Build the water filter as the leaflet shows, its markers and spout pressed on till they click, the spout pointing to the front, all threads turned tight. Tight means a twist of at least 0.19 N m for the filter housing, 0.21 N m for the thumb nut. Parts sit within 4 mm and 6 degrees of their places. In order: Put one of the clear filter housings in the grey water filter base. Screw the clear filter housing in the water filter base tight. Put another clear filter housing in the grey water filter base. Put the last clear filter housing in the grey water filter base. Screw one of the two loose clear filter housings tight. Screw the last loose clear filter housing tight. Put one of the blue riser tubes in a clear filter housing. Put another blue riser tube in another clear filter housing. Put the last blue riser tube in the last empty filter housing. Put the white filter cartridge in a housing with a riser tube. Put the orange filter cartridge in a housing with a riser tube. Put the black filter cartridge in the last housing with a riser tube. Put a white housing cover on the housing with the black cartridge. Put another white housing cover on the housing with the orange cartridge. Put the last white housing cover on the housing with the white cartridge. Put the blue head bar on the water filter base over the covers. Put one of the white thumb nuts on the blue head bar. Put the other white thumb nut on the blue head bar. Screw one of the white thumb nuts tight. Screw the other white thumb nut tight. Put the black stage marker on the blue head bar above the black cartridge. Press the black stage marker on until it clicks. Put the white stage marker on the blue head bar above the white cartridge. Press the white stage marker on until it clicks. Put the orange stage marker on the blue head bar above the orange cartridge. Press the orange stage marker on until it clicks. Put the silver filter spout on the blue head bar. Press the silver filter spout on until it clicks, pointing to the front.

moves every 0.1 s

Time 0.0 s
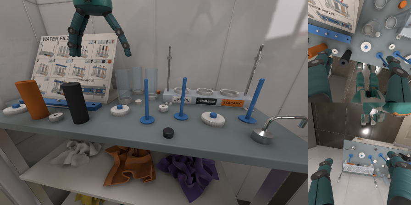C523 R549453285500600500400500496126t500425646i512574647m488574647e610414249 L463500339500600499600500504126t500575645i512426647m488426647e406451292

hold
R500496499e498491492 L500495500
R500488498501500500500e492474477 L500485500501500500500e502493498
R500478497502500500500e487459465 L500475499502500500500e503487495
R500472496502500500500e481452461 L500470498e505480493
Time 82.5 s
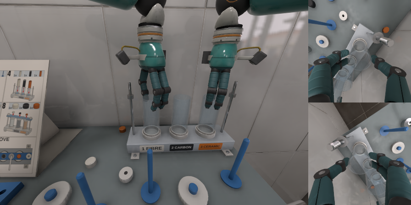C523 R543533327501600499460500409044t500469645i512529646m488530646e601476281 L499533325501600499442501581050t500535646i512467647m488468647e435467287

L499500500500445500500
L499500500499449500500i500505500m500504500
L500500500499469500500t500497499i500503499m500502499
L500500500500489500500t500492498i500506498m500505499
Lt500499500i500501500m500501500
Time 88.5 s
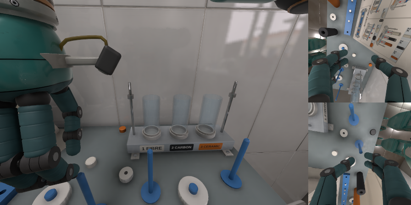C523 R471533278503600495528494404022t500480646i512519647m488519647e545479291 L430511307500600500477500597056t500537645i512464647m488465646e378456253

hold
hold
R500501501
hold
R500500500
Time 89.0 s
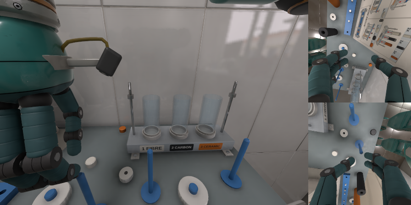C523 R471533278503600495528494404022t500480646i512519647m488519647e545479291 L430511307500600500477500597056t500537645i512464647m488465646e378456253

hold
hold
R502507499
R504514497
R503518498
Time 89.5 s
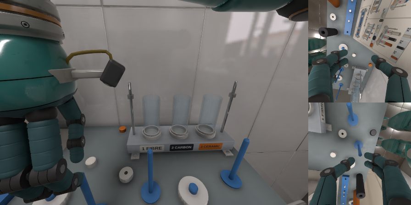C523 R472537277503600495528494404022t500480646i512519647m488519647e545480291 L430511307500600500477500597056t500537645i512464647m488465646e378456253

R502517499
R501511499
R500503500500500501500
R500500500
Rt500505500i500496500m500496500
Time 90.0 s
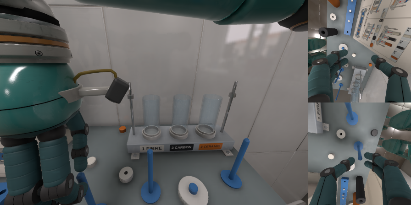C523 R473540277502600495528494404022t500480646i512519647m488519647e546483291 L430511307500600500477500597056t500537645i512464647m488465646e378456253

Ri500495500m500495500
Rt500505500m500495500
Rt500505500i500495500m500495500
Rt500505500i500495500m500495500
Rt500505500i500495500m500495500
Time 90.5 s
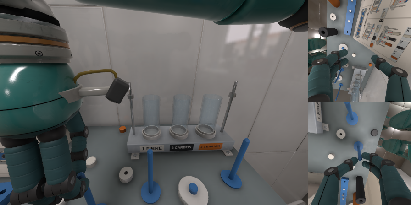C523 R473540277502600495528494404007t500488646i512512647m488512647e546483291 L430511307500600500477500597056t500537645i512464647m488465646e378456253

Rt500505500i500495500m500495500
Rt500503500i500498500m500495500
Rt500500499i500500499m500495500
Rt500503498i500497498m500499499
Rt500507497i500494498m500497498
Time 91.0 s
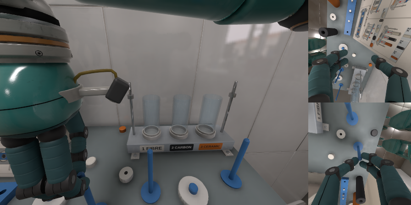C523 R473540277502600495528494404002t500490645i512511647m488506646e546483291 L430511307500600500477500597056t500537645i512464647m488465646e378456253

Rt500510496i500491497m500496497
hold
Rt500507497
Ri500490496
hold
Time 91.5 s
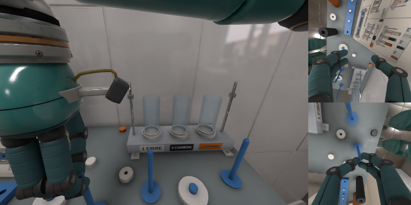C523 R473540277502600495528494404000t500492645i512511647m488503644e546483291 L430511307500600500477500597056t500537645i512464647m488465646e378456253

hold
R502493505
R506484512
R510472520
R512462525
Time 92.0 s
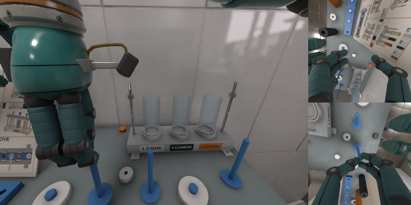C523 R476532283502600495527494404000t500492645i512511647m488503644e549479292 L430511307500600500477500597056t500537645i512464647m488465646e378456253

R514456529
R515455530
R515455531e512468500
R515455532e511463498
R516455532e510460496
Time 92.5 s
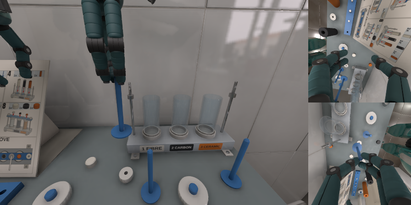C523 R484507300502600494528494404000t500492645i512511647m488503644e556463292 L430511307500600500477500597056t500537645i512464647m488465646e378456253

R516458532e507464495
R517464534e505472495
R518472536e504476494
R517487535e503486496
R515500532
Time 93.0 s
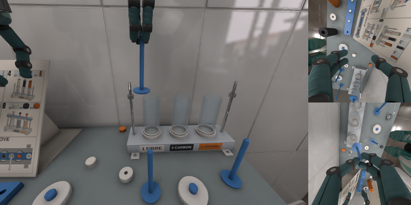C523 R493493318502600494527493404000t500492645i512511647m488503644e558448289 L430511307500600500477500597056t500537645i512464647m488465646e378456253

R512508526
R510507519501500500500
R505505510
hold
hold
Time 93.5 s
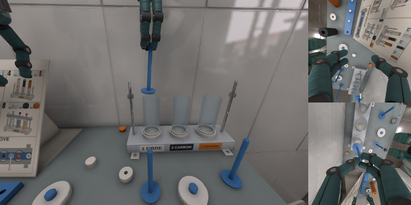C523 R496496325502600494527494404000t500492645i512511647m488503644e559450290 L430511307500600500477500597056t500537645i512464647m488465646e378456253

hold
hold
R500502502497500498500t500505498
R499505504494500496500
R498508505494500496500
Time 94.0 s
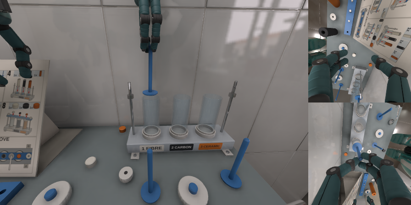C523 R496497326506599489527488405000t500492645i512511647m488503644e555451290 L430511307500600500477500597056t500537645i512464647m488465646e378456253

R499509504496500496500
R501514502
R500519500499500499500
R500523500
R500526500
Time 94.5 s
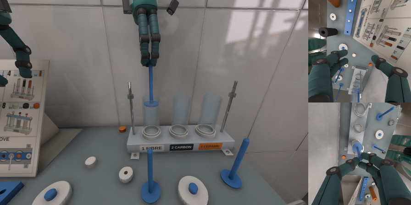C523 R496507327509599485527484405000t500492645i512511647m488503644e551455291 L430511307500600500477500597056t500537645i512464647m488465646e378456253

R500527500
R501527500
R500527500
R500527500
R500524499501500501500
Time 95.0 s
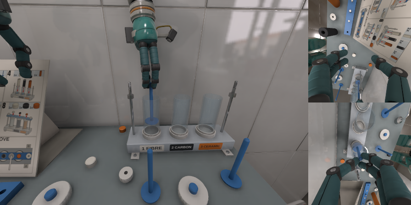C523 R496521327509599486527484405000t500492645i512511647m488503644e553463292 L430511307500600500477500597056t500537645i512464647m488465646e378456253

R501519499
R501511500
hold
hold
hold
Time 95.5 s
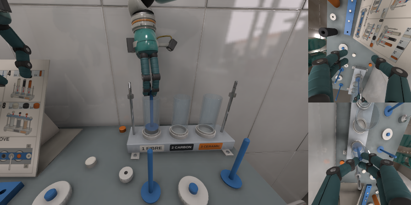C523 R496526326508599486527485405000t500492645i512511647m488503644e554466292 L430511307500600500477500597056t500537645i512464647m488465646e378456253

hold
Rt500504499i500492497
Rt500501500i500497499m500499500
Rt500499500i500501500m500501500
Rt500498499i500502500m500503500
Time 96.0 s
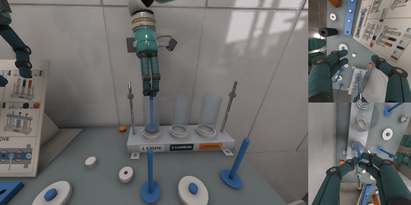C523 R496526326508599486527485405000t500491646i512512647m488503644e554466292 L430511307500600500477500597056t500537645i512464647m488465646e378456253

Rt500497499i500503499m500504500
Rt500496500i500504500m500505501
Rt500494500i500505499m500508501
Ri500502500m500508502
Rt500496500m500507501
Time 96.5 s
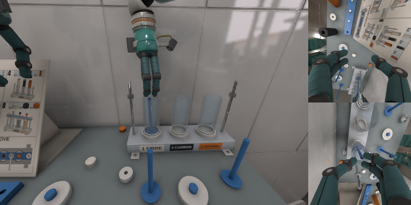C523 R496525326508599486527485405012t500485645i512516646m488512646e554466292 L430511307500600500477500597056t500537645i512464647m488465646e378456253

Rm500505501
R500498500t500498501
R500491500t500498501
R499484499t500496501i500503500m500504501
R499484494t500497500
